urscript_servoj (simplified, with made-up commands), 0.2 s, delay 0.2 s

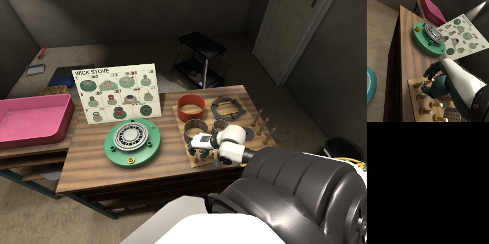R joints -39 49 123 38 -35 -1, 286 -321 95, 5 2 -100, 90 44 5, 21, tips 15 29 124, 24 65 125, 6 65 125, -10 40 66, -21 39 59. Torso joints 459. Base. Head -39 52. Camera 48 -52 775, 49 -38 -78, -62 -78 0
servoj([-0.6849, 0.8621, 2.1512, 0.6572, -0.6189, -0.0135])
rq_move(198)
set_thumb([0.015, 0.029, 0.124])
set_index([0.024, 0.065, 0.125])
set_middle([0.006, 0.065, 0.125])
set_ring([-0.010, 0.040, 0.066])
set_little([-0.021, 0.039, 0.059])
set_torso([0.459])
set_base([0.000, 0.000, 0.0000])
set_head([-0.6736, 0.9011])

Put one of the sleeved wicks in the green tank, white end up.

servoj([-0.6329, 0.7656, 2.0831, 0.7119, -0.6456, -0.1590])
rq_move(199)
set_thumb([0.015, 0.028, 0.124])
set_index([0.024, 0.065, 0.126])
set_little([-0.021, 0.039, 0.060])
set_base([0.000, 0.000, 0.0002])
set_head([-0.6726, 0.9012])
